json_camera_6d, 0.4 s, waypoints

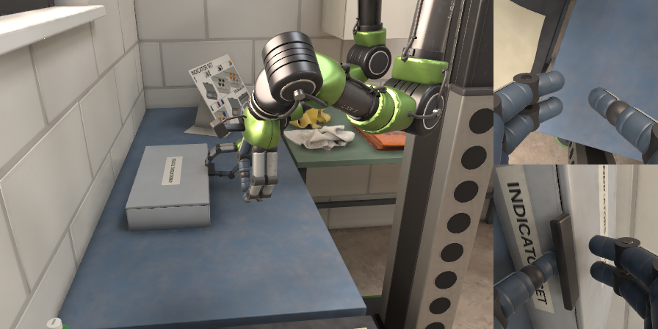R -102 7 1247, -92 38 8, -38 -83 -41, 22, tips 0 -20 146, 12 19 146, -12 19 147. L 7 42 719, -13 91 39, -37 -41 83, 19, tips 0 19 145, 12 -17 146, -12 -17 146. Base. Camera 594, -1 -91 -41
{"right": {"position": [-0.102, 0.007, 1.247], "rotation": [0.087, 0.408, -0.909, -0.381, -0.829, -0.408], "gripper": 0.022, "thumb": [0.000, -0.020, 0.146], "index": [0.012, 0.019, 0.146], "middle": [-0.012, 0.019, 0.147]}, "left": {"position": [0.007, 0.042, 0.719], "rotation": [-0.920, 0.036, -0.389, -0.368, -0.413, 0.833], "gripper": 0.019, "thumb": [0.000, 0.019, 0.145], "index": [0.012, -0.017, 0.146], "middle": [-0.012, -0.017, 0.146]}, "base": [0.000, 0.000, 0.000]}

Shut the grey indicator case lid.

{"right": {"position": [-0.102, 0.016, 1.251], "rotation": [0.088, 0.406, -0.910, -0.390, -0.827, -0.406], "gripper": 0.021, "thumb": [0.000, -0.021, 0.145], "index": [0.012, 0.019, 0.146], "middle": [-0.012, 0.019, 0.146]}, "left": {"position": [0.007, 0.041, 0.719], "rotation": [-0.920, 0.036, -0.389, -0.368, -0.414, 0.833], "gripper": 0.020, "thumb": [0.000, 0.019, 0.146], "index": [0.012, -0.017, 0.146], "middle": [-0.012, -0.017, 0.146]}, "base": [0.000, 0.000, 0.000]}
